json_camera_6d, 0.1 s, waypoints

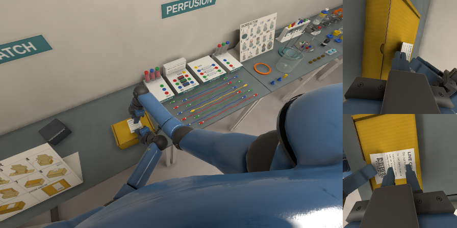R -219 33 878, -31 62 72, -46 -76 46, 28. L -199 102 855, -65 -15 74, -27 -87 -42, 0. Base. Camera 1668, 0 -51 -86
{"right": {"position": [-0.219, 0.033, 0.878], "rotation": [-0.830, 0.187, -0.526, -0.462, -0.759, 0.459], "gripper": 0.028}, "left": {"position": [-0.199, 0.102, 0.855], "rotation": [-0.710, 0.472, -0.522, -0.271, -0.868, -0.416], "gripper": 0.000}, "base": [0.000, 0.000, 0.000]}

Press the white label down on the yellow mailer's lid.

{"right": {"position": [-0.231, 0.046, 0.889], "rotation": [-0.823, 0.177, -0.540, -0.462, -0.762, 0.454], "gripper": 0.028}, "left": {"position": [-0.199, 0.103, 0.856], "rotation": [-0.700, 0.479, -0.529, -0.277, -0.865, -0.417], "gripper": 0.001}, "base": [0.000, 0.001, 0.000]}
